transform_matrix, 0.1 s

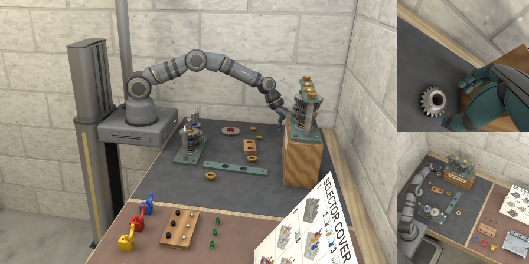R 688 69 891, 0 0 -100, 91 -41 0, 51, tips 13 10 105, 20 73 106, 6 73 105. Base. Camera 584 -1289 1478, -19 89 -41, 98 20 0
matrix: 0.408 0.913 -0.001 0.688 0.913 -0.408 -0.004 0.069 -0.004 0.001 -1.000 0.891; gripper: 0.051; thumb: 0.013 0.010 0.105; index: 0.020 0.073 0.106; middle: 0.006 0.073 0.105
base: 0.000 0.000 0.000

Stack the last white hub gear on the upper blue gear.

matrix: 0.408 0.913 0.000 0.693 0.913 -0.408 -0.004 0.073 -0.004 0.001 -1.000 0.875; gripper: 0.060; thumb: 0.013 0.003 0.104; index: 0.020 0.076 0.105; middle: 0.006 0.076 0.105
